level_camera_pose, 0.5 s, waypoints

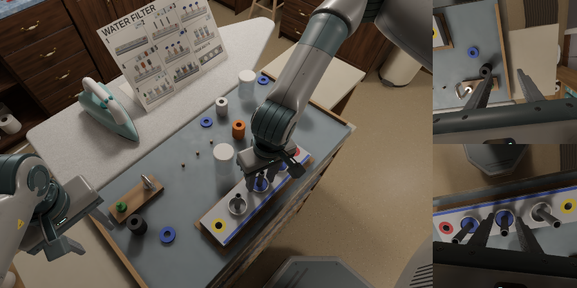R 96 666 315, 0 100 0, -91 0 -42, 52. L -273 561 147, 0 100 0, -71 0 -70, 58. Base. Camera 738, -3 83 55, 100 3 0
R524667329500600500409500458052 L432640287500600500429500430058 B500500500

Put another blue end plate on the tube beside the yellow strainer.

R521654333500600500408500462052
